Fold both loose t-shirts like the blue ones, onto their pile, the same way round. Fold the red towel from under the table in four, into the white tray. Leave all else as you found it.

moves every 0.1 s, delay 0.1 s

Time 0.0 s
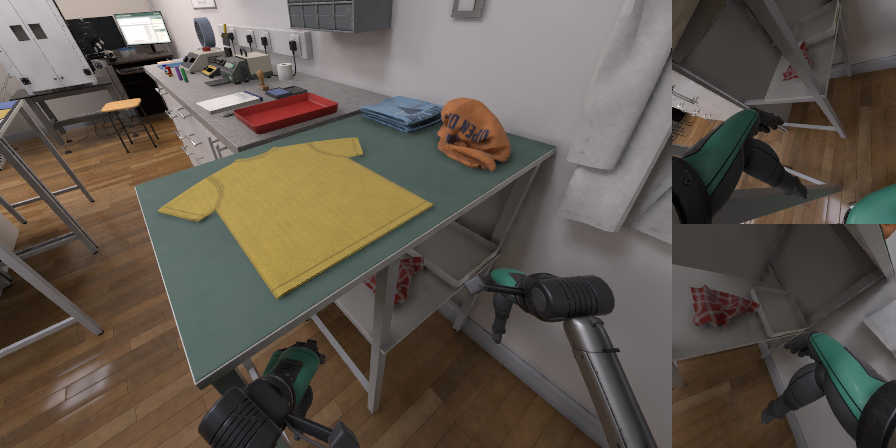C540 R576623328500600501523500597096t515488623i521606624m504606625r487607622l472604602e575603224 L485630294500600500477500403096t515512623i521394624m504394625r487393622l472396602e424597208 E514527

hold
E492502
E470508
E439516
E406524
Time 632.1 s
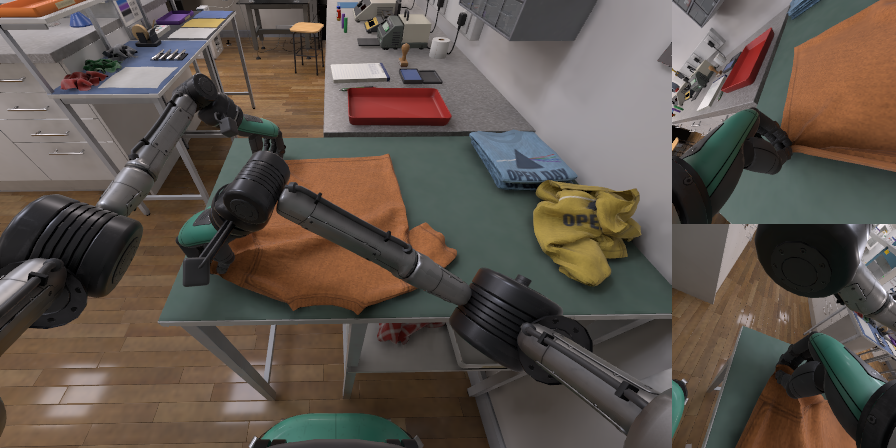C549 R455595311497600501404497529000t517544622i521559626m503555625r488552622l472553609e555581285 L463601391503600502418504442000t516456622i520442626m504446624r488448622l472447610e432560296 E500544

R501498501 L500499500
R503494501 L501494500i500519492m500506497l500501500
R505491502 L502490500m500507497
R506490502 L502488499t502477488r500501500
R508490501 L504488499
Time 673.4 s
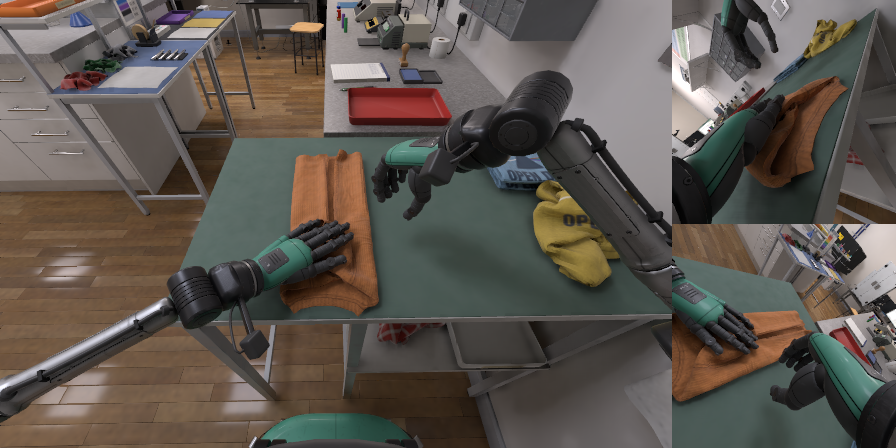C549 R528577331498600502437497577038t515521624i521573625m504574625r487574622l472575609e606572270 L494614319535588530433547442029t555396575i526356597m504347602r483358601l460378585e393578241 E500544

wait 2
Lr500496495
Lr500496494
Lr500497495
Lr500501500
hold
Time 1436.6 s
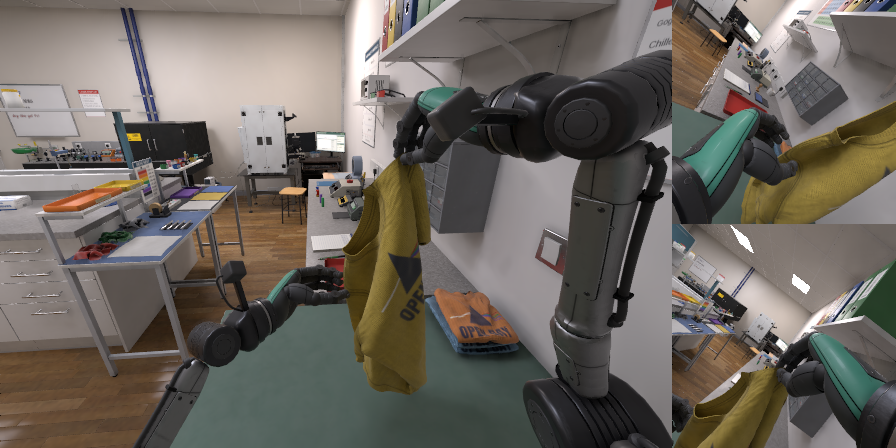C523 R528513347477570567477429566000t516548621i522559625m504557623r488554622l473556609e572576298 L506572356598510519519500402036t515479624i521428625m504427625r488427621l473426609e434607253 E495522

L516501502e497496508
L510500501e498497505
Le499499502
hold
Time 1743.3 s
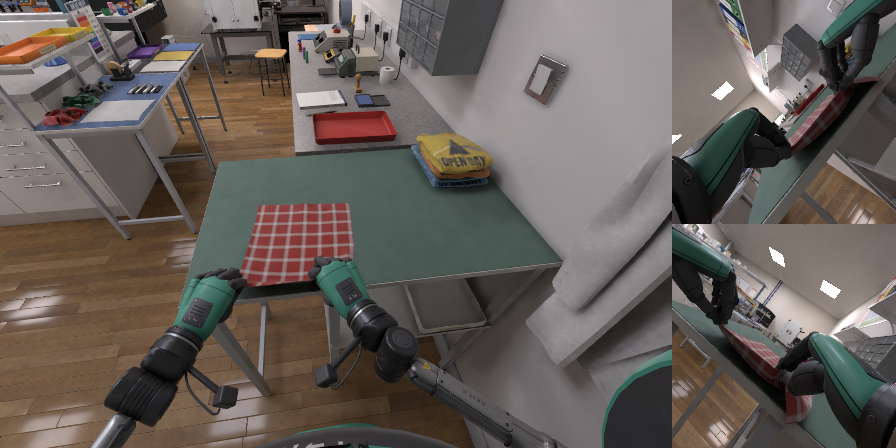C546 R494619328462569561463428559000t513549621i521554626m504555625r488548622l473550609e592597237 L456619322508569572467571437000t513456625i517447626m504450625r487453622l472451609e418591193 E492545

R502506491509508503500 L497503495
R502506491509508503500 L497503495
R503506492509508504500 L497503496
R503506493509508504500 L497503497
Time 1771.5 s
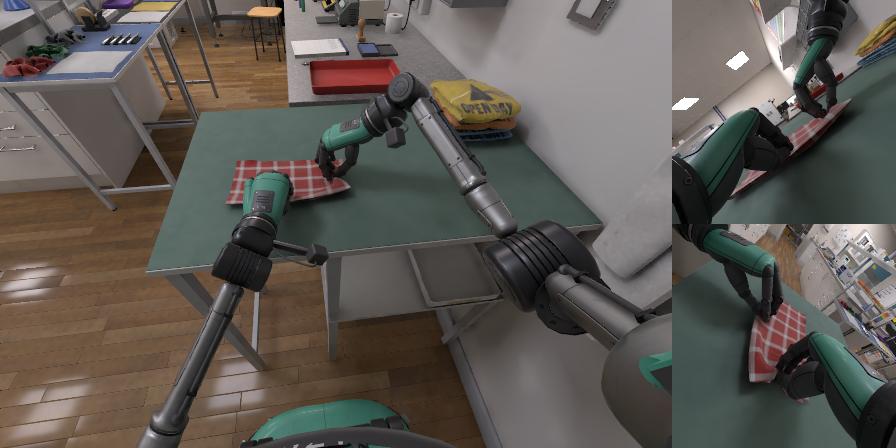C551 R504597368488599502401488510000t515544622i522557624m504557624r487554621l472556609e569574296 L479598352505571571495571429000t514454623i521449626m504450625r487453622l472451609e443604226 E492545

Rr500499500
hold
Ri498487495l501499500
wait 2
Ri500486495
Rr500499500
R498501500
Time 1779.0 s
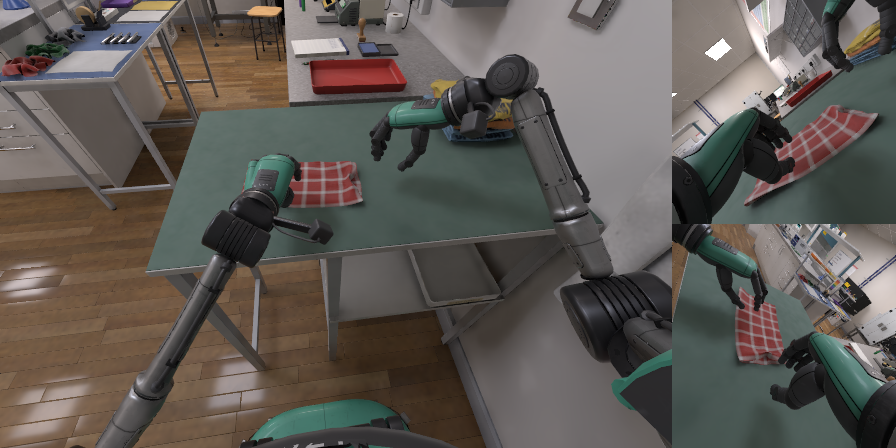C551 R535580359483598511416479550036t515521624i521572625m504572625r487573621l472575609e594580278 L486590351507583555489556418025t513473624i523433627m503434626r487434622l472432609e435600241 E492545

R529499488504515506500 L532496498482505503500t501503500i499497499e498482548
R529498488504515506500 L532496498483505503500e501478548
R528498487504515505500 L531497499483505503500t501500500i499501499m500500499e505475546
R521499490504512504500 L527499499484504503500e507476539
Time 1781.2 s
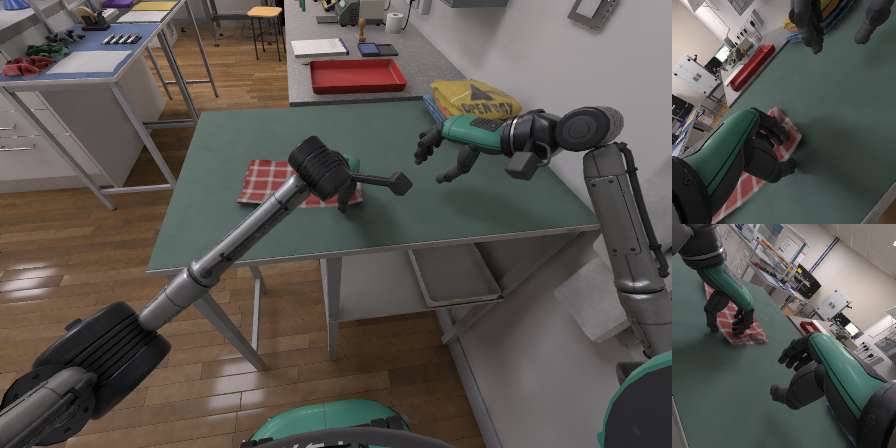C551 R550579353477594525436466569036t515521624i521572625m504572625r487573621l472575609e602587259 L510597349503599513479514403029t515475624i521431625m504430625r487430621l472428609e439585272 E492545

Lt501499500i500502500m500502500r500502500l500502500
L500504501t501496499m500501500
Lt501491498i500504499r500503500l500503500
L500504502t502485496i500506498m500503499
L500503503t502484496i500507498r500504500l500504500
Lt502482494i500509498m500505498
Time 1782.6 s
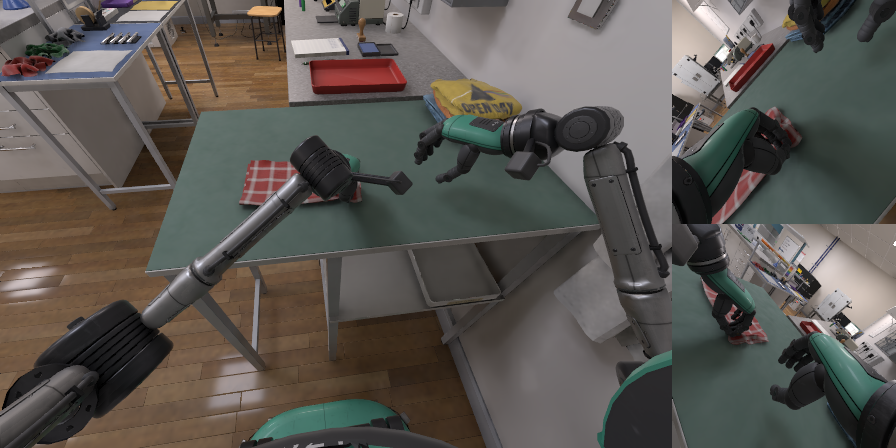C551 R550579352477594525436466569036t515521624i521572625m504572625r487573621l472575609e602586259 L510598351503599514479514403000t516451619i521443624m504442623r487442622l472440609e440584272 E492545

L500501502r500503500
Lt502488495i499512496m501504499
L500500501t501488494l501501500
Lt501487494m501504499r500501500
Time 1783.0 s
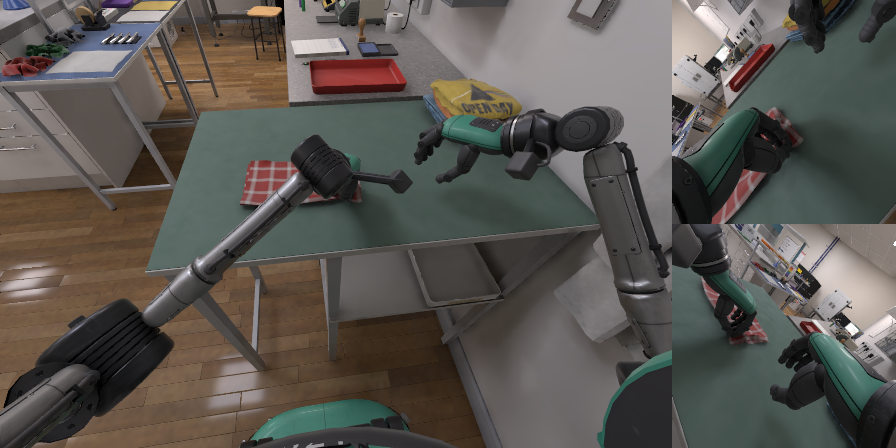C551 R550579353477594525436466569036t515521624i521572625m504572625r487573621l472575609e602586259 L510598351503599514479514403000t517451620i521443625m504443623r487445622l472443610e440584272 E492545

Li499513495m500505499r500502500l500502500
hold
Lt501486493m500505498
Lm500505498l500501500
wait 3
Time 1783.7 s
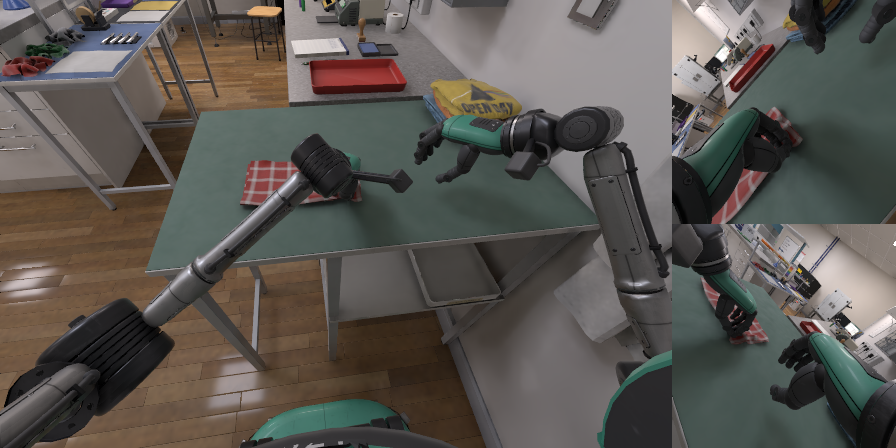C551 R550579352477594525436466569036t515521624i521572625m504572625r487573621l472575609e602587259 L510598351503599514479514403000t517450620i522443625m504444624r487447622l472445610e440584272 E492545

hold
L497497497502501500500
L496494493504502499500
L495495490503503499500r500501500
L496498489502504499500i498514495l500501500
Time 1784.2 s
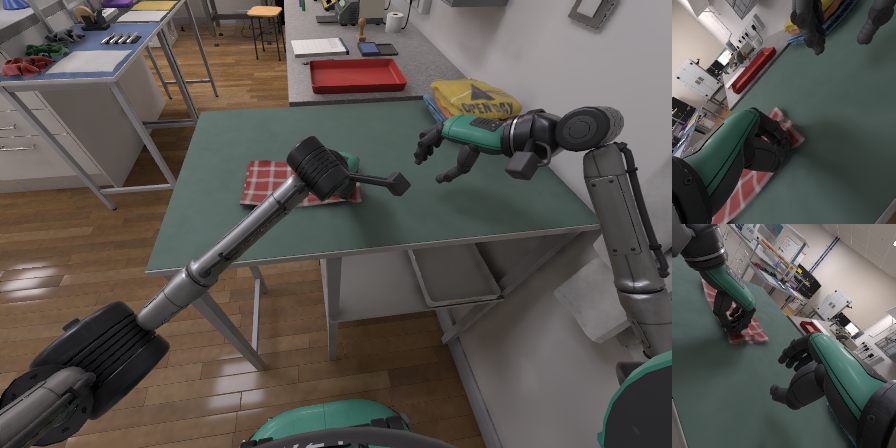C551 R550579352477594525436466569036t515521624i521572625m504572625r487573621l472575609e601586259 L509597350503599517478517404000t515449619i522443625m504447623r487447622l472445610e438585271 E492545

L496499490502504499500t503487494
L496499490502504499500t500509505i500504500m500501502r500505500l500506500
L496499490502504500500t500508505i501505500r500502500l500501500
L496499489502504500500i501506500m500502502
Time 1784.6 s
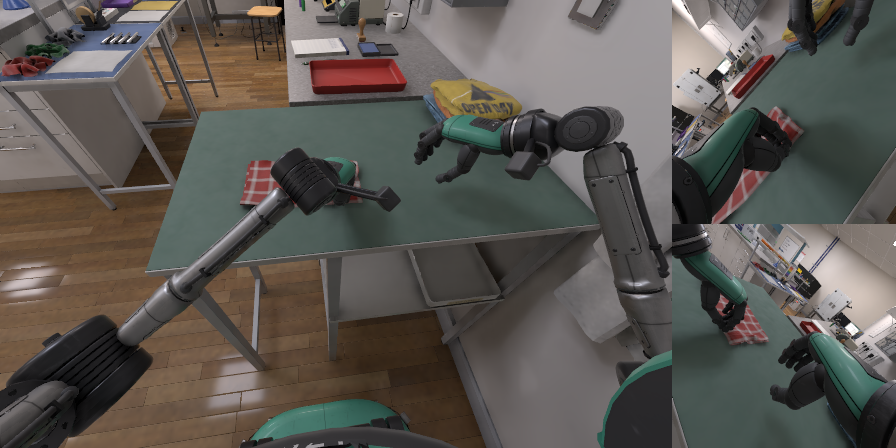C551 R550579352477594525436466569036t515521624i521572625m504572625r487573621l472575609e602586259 L507596345506598520472521406000t515452622i521443626m504447624r487450622l472448610e432587267 E492545

L496500489502504499500t500501500i500505498m500501500r500499500
L496500491502503499500t500497499i499504498
Li499504498m500501499
L500499499500501500500
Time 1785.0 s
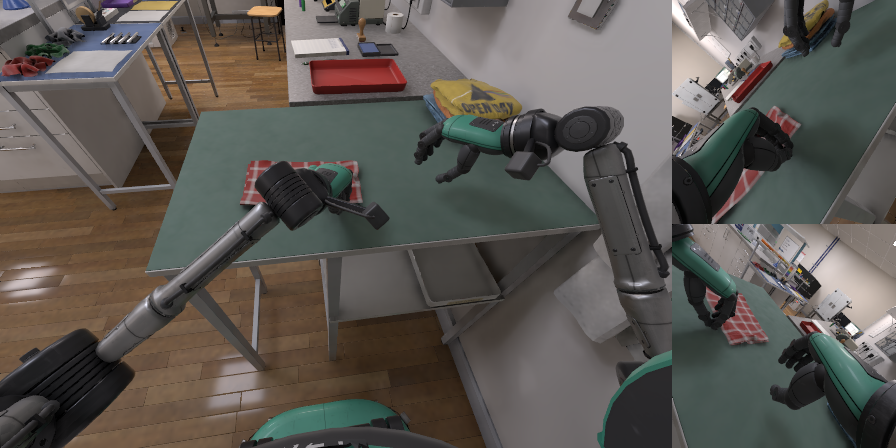C551 R550579352477594525436466569036t515521624i521572625m504572625r487573621l472575609e602587259 L506596341508597523468524408000t515456623i521446625m504448625r487450622l472447610e429588264 E492545

Li500504499
hold
hold
L500495504497496501500t501500500i500502499m500499500r500498500l500498500
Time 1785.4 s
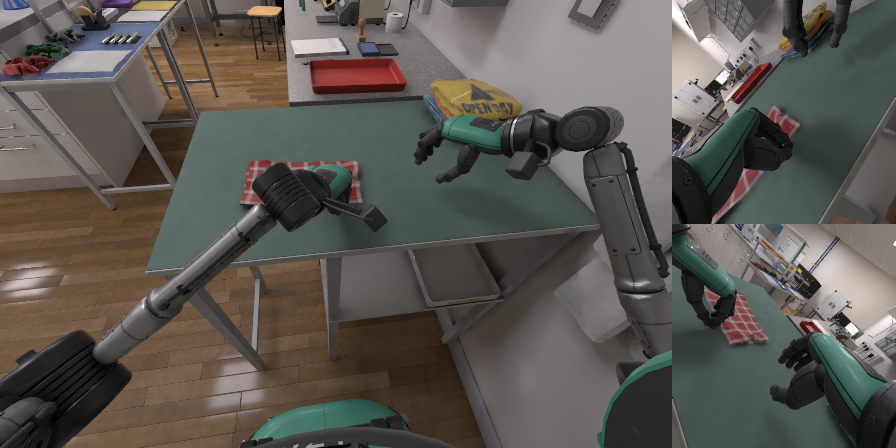C551 R550579352477594525436466569036t515521624i521572625m504572625r487573621l472575609e602586259 L506596341508597522467524409000t515456624i521446626m504448625r487450622l472447610e429588264 E492545

L500491509495492501500t501509501i500494500m500492501r500492500l498491501
L501489511494491502500t500518501i500486500m500483502r500480501l499484500e512488520
L501491511493491502500t500506501i500497500m500498500r500495500l501498499e508482523
L501494513493492502500t500504500i500498500m500499499r500497500l502498499e511484520
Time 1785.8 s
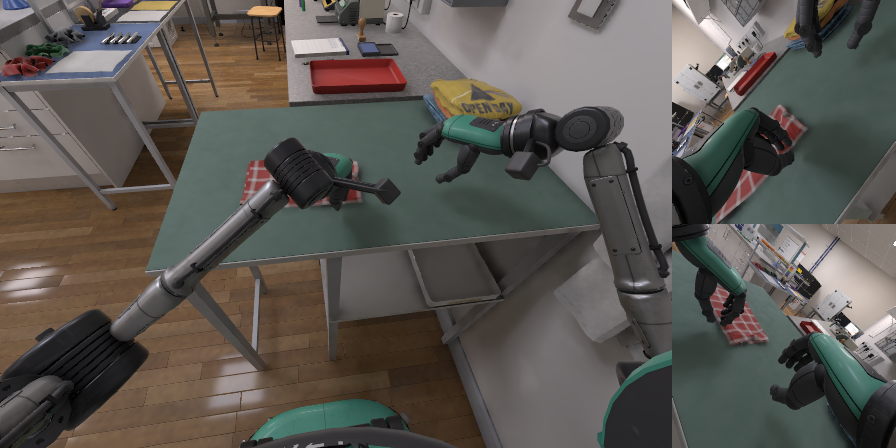C551 R550579352477594525436466569036t515521624i521572625m504572625r487573621l472575609e601586259 L506592344504599516477516404015t515467625i521438626m504437626r487436622l471435610e433585269 E492545

L500499515492493501500t500505500i500496500m500496499r500497499l501495499
L500501515492493501500t500512500i500488500m500488500r500488500l501490500
L501501514493494501500t500514500i500487500m500487500r500488500l500488500
L501504509496496501500m500491500r500491500l500491500
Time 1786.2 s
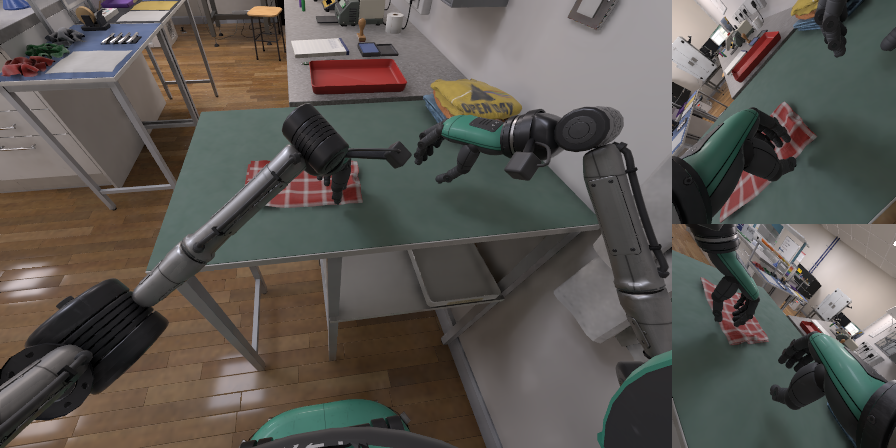C551 R550579352477594525436466569036t515521624i521572625m504572625r487573621l472575609e602587259 L506592350501600504487504401029t515475625i521431626m504431625r487430622l473430609e439580276 E492545

L500507504
L499509500l500497500
L499509499
L500507500
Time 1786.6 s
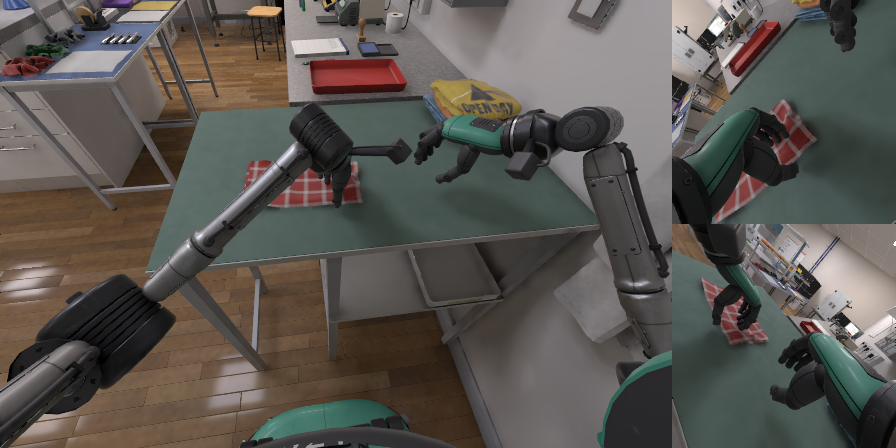C551 R550579352477594525436466569036t515521624i521572625m504572625r487573621l472575609e602587259 L506595352500600502490502401042t515482625i521425626m504425625r487424622l473422609e441579277 E492545

L500506500
L500505500
L500504500
L500503500
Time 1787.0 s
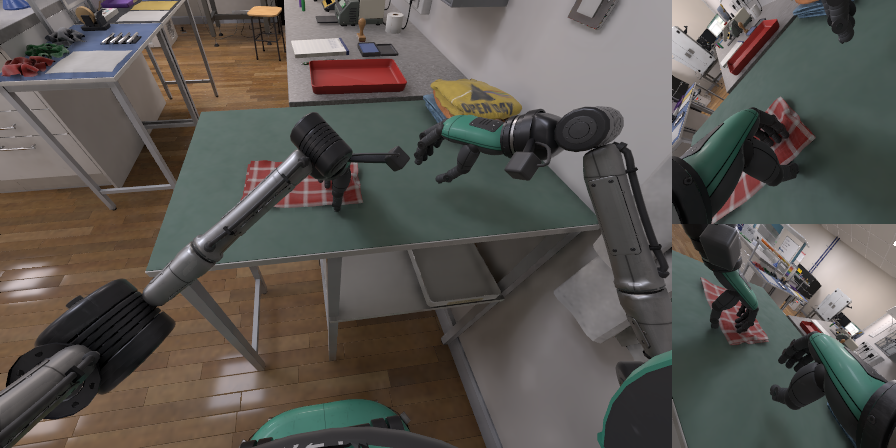C551 R550579352477594525436466569036t515521624i521572625m504572625r487573621l472575609e601587259 L506598352500600502490502401042t515482625i521425626m504425625r487424622l473422609e441580276 E492545

L500502499
Li499499500m501500500
L500502500
hold
L500503500
L500504500
hold
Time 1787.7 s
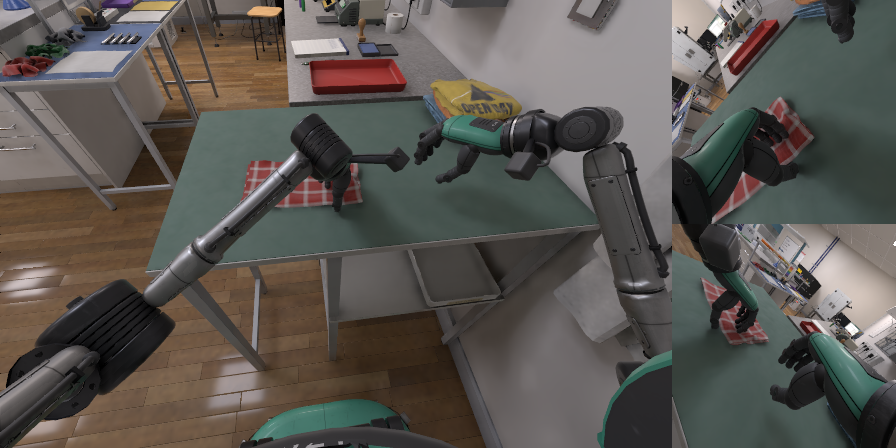C551 R550579353477594525436466569036t515521624i521572625m504572625r487573621l472575609e602587259 L506598352501600502490502401042t515482625i521425625m504425625r487424622l473422609e441580276 E492545

Lt501500500
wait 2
Lt501497500i500501500r500505500l500505500
L500504501t501493499i500504500m500501500r500506500l500506500
L500504502t501485498i500508499m500503500
L500504502t502482496i500509498m500504499r500503500l500503500
L500504502t502478494i500513497m500507498r500503500l500503500
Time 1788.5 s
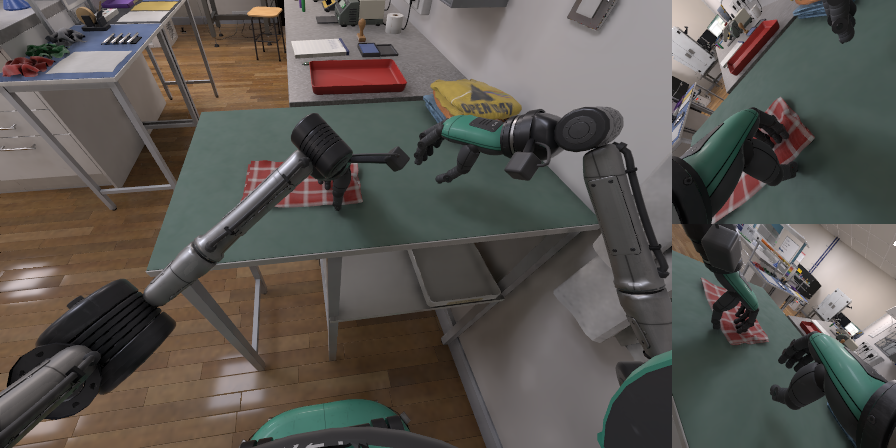C551 R550579353477594525436466569036t515521624i521572625m504572625r487573621l472575609e602587259 L506598353501600502490502401035t515476624i521427625m504426625r487429622l473427609e441580277 E492545

L500503501i500512498m500507499r500504500l500504500
Li500511498r500504500l500504500
L500502500t500495499i500509498m500505500r500504500l500504500
L500502501i500506499r500504500l500504500
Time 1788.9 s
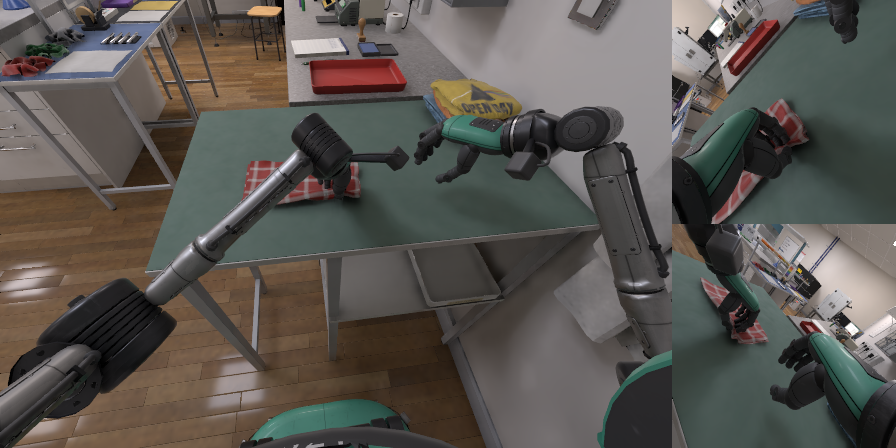C551 R550579352477594525436466569036t515521624i521572625m504572625r487573621l472575609e602587259 L506598353501600502490502401005t517456618i521439623m504434624r487434622l473432609e441580277 E492545

L500502501t500497500m500504500r500504500l500504500
L500502501i500505499m500504500r500504500l500504500
L500502501t500496499i500505499m500504500
L500502501t500495499i500506499m500504500r500502500l500502500
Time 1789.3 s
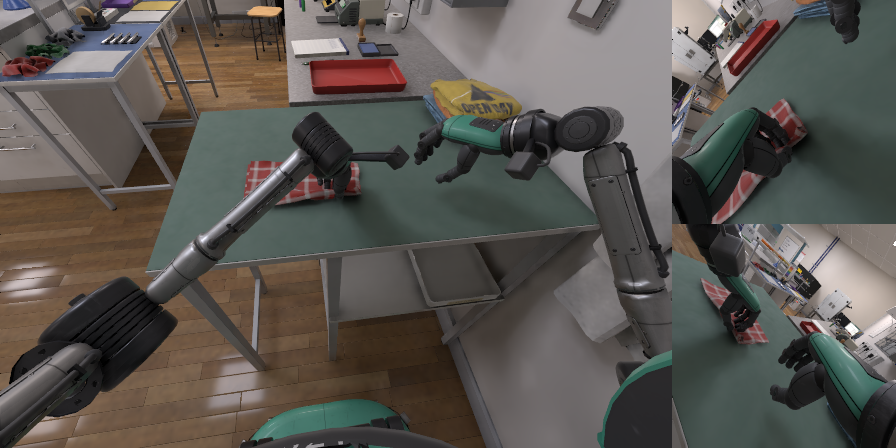C551 R550579353477594525436466569036t515521624i521572625m504572625r487573621l472575609e602587259 L506598354500600502490502401003t517456620i521441623m504436624r487438622l473436609e442579277 E492545

L500503502t500492497i500507498m500505499r500502500l500502500
L500503502t500490496i499509497m500506498r500502500l500502500
Lt501488496i499509497r500502500l500502500
L500503502t501487494i499510496m500505498
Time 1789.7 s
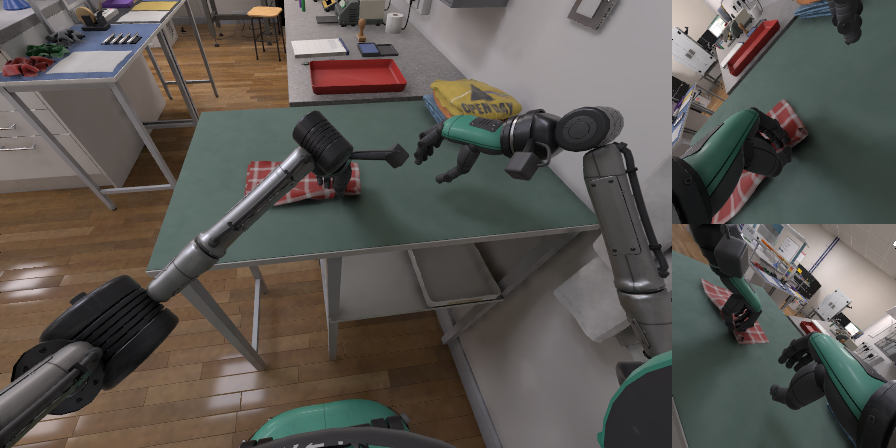C551 R550579353477594525436466569036t515521624i521572625m504572625r487573621l472575609e602587259 L506598355500600502490502401001t517456620i521442624m504439624r487441622l473439609e442579277 E492545

Lt501486494i500511496m500505499r500502500l500502500
L500503503t501485494i500512496
L500503503m500506499
L500503503r500501500l500501500
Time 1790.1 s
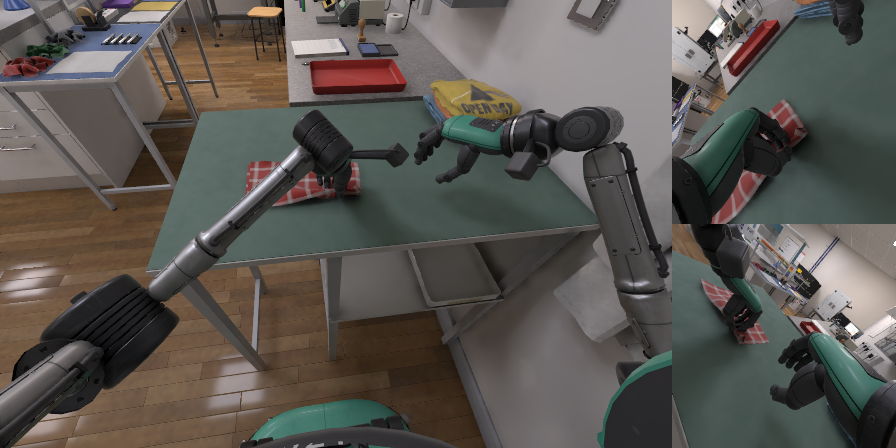C551 R550579353477594525436466569036t515521624i521572625m504572625r487573621l472575609e602587259 L506598355500600502490502401000t517456620i521442624m504441624r487443622l473441609e442579278 E492545

L500503503t501484493i499513495m500506498r500502500l500502500
Lt501483492i499514495
Lm501506497
Lr500501500
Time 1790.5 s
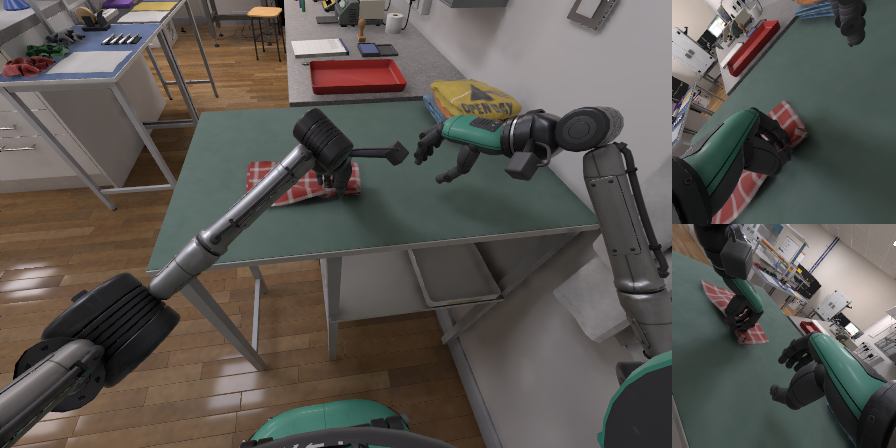C551 R550579353477594525436466569036t515521624i521572625m504572625r487573621l472575609e602587259 L506598356501600502489502401000t517456621i521442625m504442624r487445622l473444609e442579278 E492545

Lm501507498l500501500
Lt501482492
hold
Li499514495r500501500
Lm500507497
Li499515494l500501500
Lt501481491r500501500
hold
L499502498502501500500
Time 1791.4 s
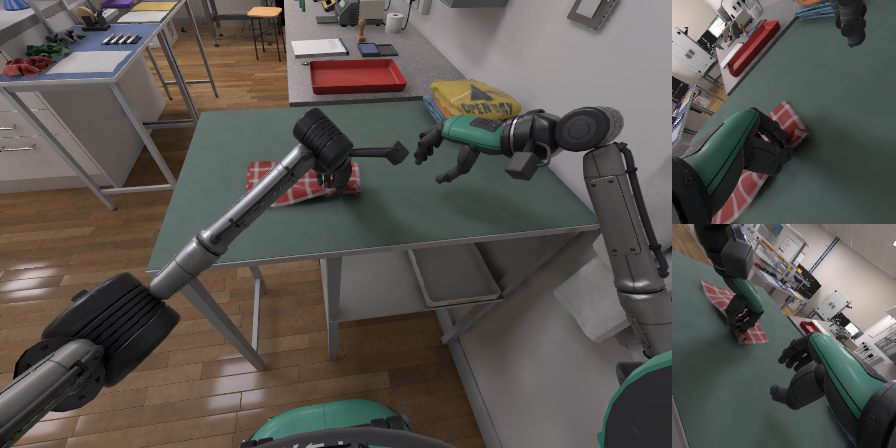C551 R550579353477594525436466569036t515521624i521572625m504572625r487573621l472575609e602587259 L506598356501600502489502401000t517456621i521442625m504442625r487447622l472445609e442579278 E492545

L498499496504502500500
L498497494505502500500
L498496493505503499500
L498496491505505499500
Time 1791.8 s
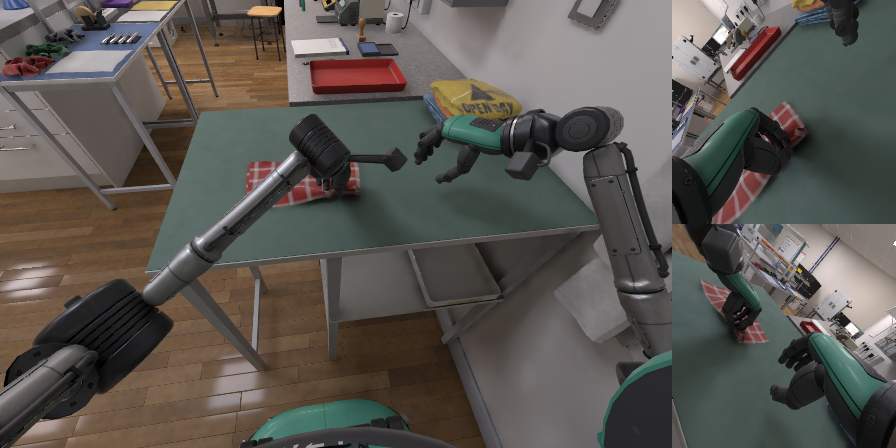C551 R550579352477594525436466569036t515521624i521572625m504572625r487573621l472575609e602586259 L506597354501600507487507401000t517456621i520442625m504443625r487447622l472445609e440580276 E492545

L496498489503506499500
L495499488502507499500
L495499489502508499500
L495500489502508499500
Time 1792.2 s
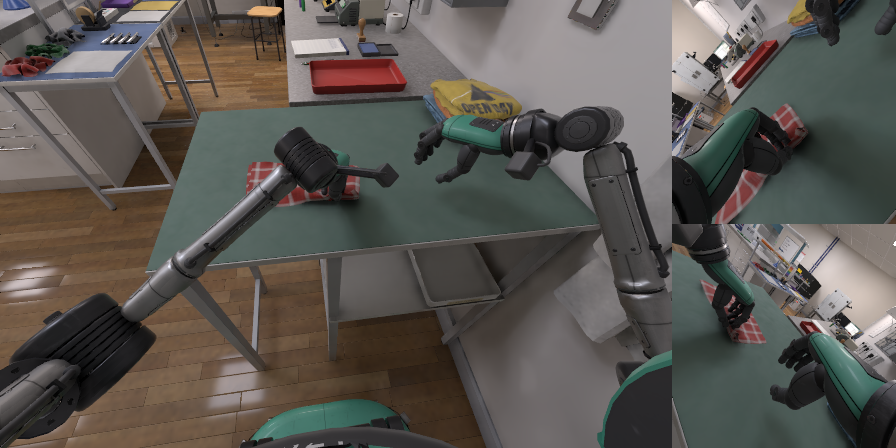C551 R550579352477594525436466569036t515521624i521572625m504572625r487573621l472575609e602587259 L504596350503599513477513404000t517456621i520442625m504443625r487447622l472445609e433583271 E492545

L495500489502508499500
L495499488503508499500
L495500488503508499500e482500491
L495500489502508499500i500516494
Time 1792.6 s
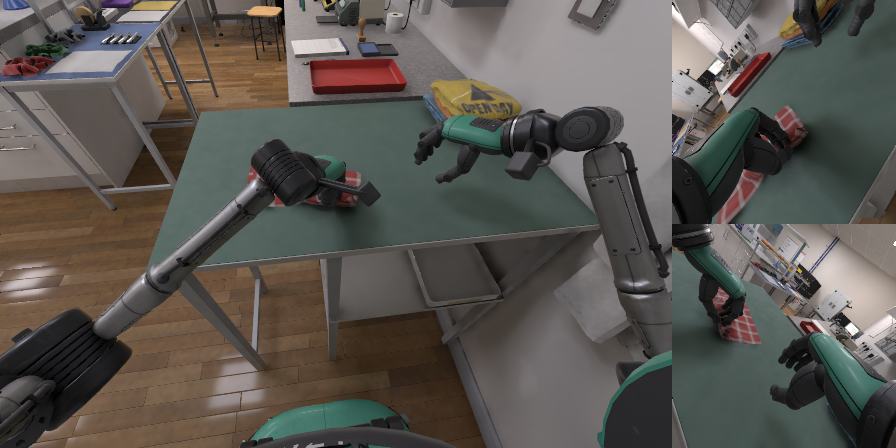C551 R550579352477594525436466569036t515521624i521572625m504572625r487573621l472575609e602587259 L503596345506599516467517407000t517456621i520442625m504443625r487447622l472445609e428584268 E492545

L495500489502508499500
L496499489502508499500
L496500489502508499500t501481491m500507497l500501500
L495500489502508499500
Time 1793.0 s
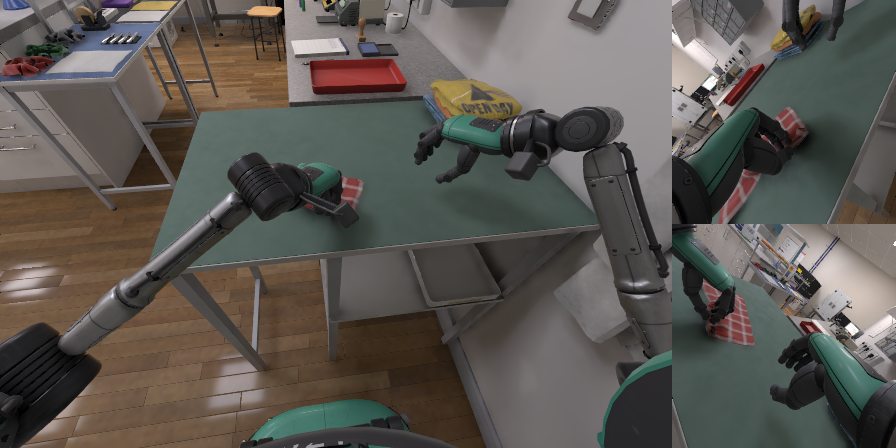C551 R550579352477594525436466569036t515521624i521572625m504572625r487573621l472575609e602587259 L501596341509598519456521412000t518456621i522442626m504443625r487447622l472445609e420584264 E492545

L495500488502508498500r500501500
L493500489502508498500t500480491m501507497
L492499490501508499500
L491500490500509499500i498517493
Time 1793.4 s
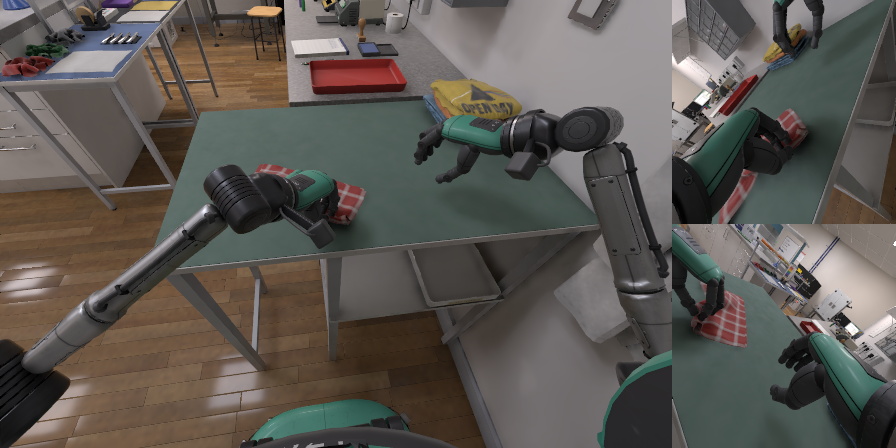C551 R550579352477594525436466569036t515521624i521572625m504572625r487573621l472575609e602587259 L498596335514597521445525420000t518456622i522442626m504443625r487448622l472446609e412583258 E492545

L491500490501509499500
L491500490501509499500
L492500490501509499500m500507497
L492500490501508499500l500501500
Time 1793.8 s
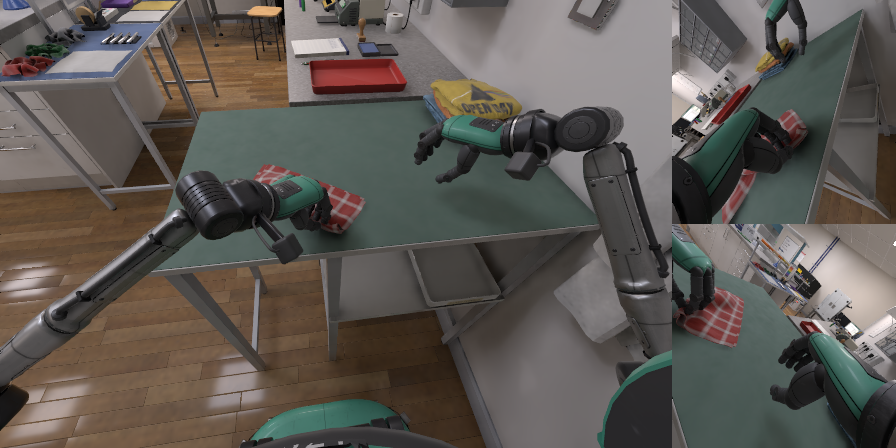C551 R550579352477594525436466569036t515521624i521572625m504572625r487573621l472575609e602587259 L495596331518596520437527427000t518455622i522442626m504444625r487448622l472446609e407581255 E492545

L491500489501508499500
L491500489500509499500r500501500
L491500490500509498500
L492500491501509498500
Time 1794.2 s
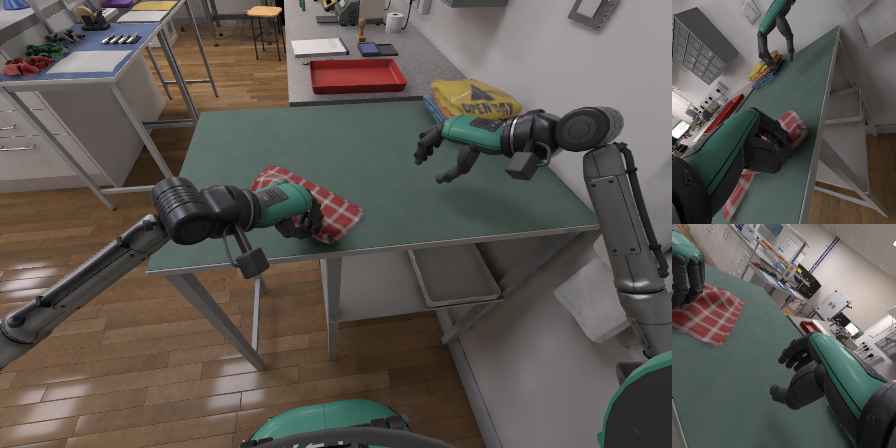C551 R550579353477594525436466569036t515521624i521572625m504572625r487573621l472575609e602587259 L491596327522596519428529437000t518456622i522442626m504445624r487449622l472447609e400577251 E492545

L492500491501508499500
L495500494501505500500
hold
hold
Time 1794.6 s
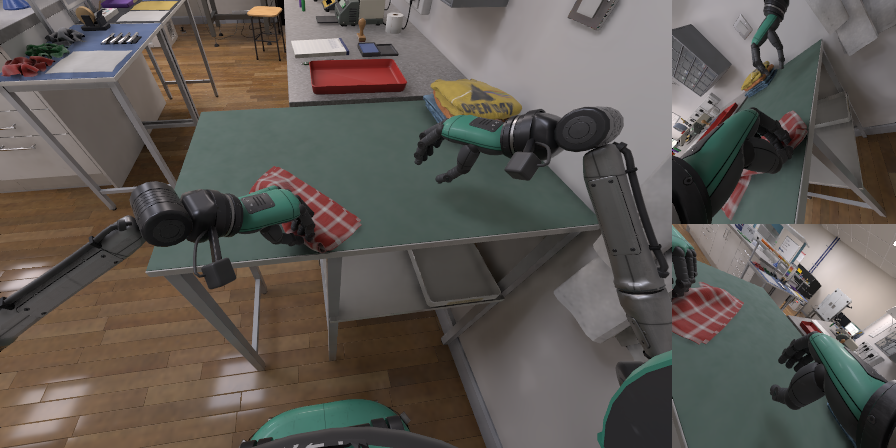C551 R550579353477594525436466569036t515521624i521572625m504572625r487573621l472575609e602587259 L488596323525595518422531445000t518455622i522442626m504445624r487449622l472447609e396574247 E492545

hold
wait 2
L500499499
hold
Lt500480490
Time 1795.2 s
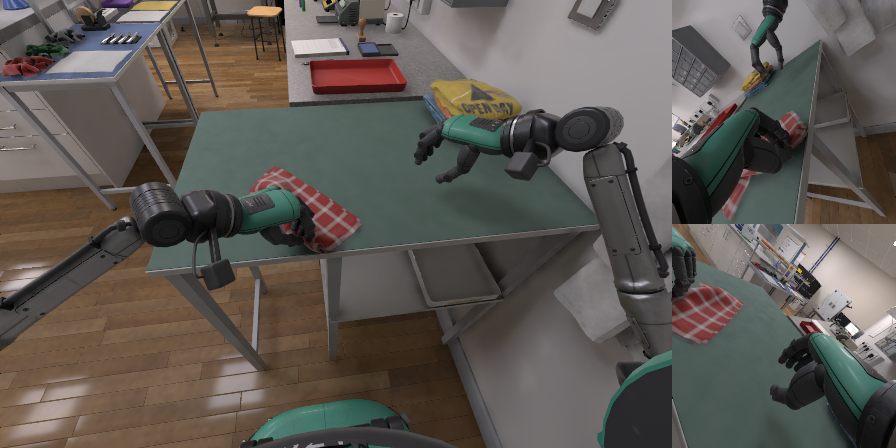C551 R550579352477594525436466569036t515521624i521572625m504572625r487573621l472575609e602587259 L488596323525595518422531445000t518455622i522442626m504445624r487449622l472447609e396574247 E492545

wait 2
L495499497500504500500
L490499493500507500500
L487500492500509500500
L488500492500509499500
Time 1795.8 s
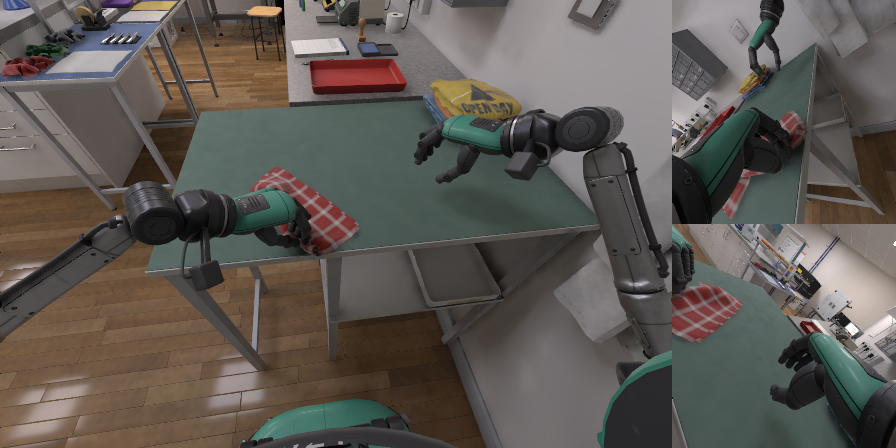C551 R550579352477594525436466569036t515521624i521572625m504572625r487573621l472575609e601587259 L486596322526595516419531450000t518455622i522442626m504445624r487449622l472447609e393572246 E492545

L488499493500509499500
L488500493500509500500
L488500493500509500500
L487500493499509500500
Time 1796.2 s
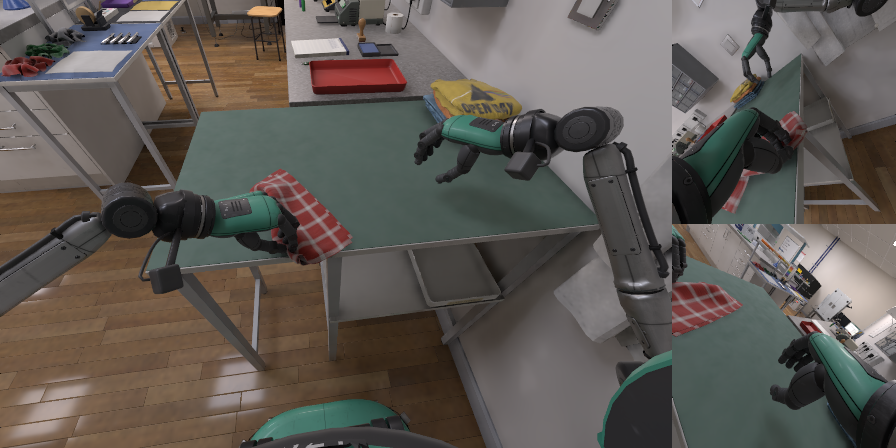C551 R550579352477594525436466569036t515521624i521572625m504572625r487573621l472575609e602587259 L481596318528595513413531461000t518455622i523442626m504445624r487449622l472447609e390569243 E492545

L487500493499509500500
L488500493500508500500
L487500493500508500500m501505498
L486500495500508500500
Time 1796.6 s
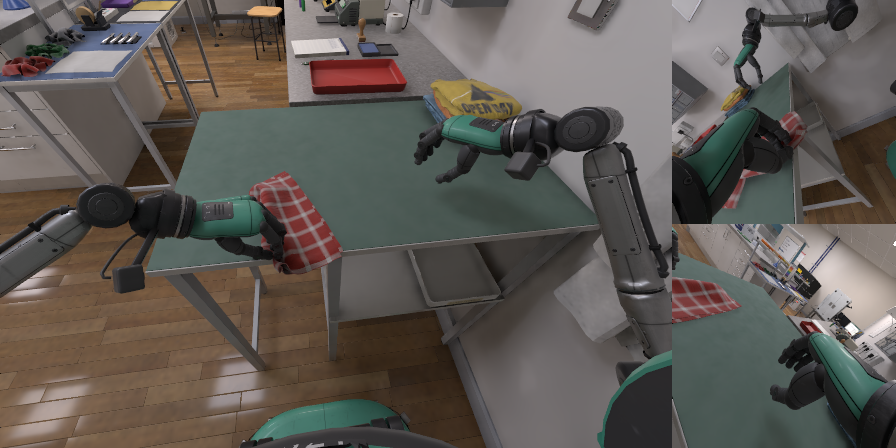C551 R550579352477594525436466569036t515521624i521572625m504572625r487573621l472575609e602587259 L476596315530595509409531473000t518455622i523442626m504446624r487449622l472447609e388567241 E492545

L485500496500508500500
L485500496500508501500
L486500495499507501500
L487500495499507500500
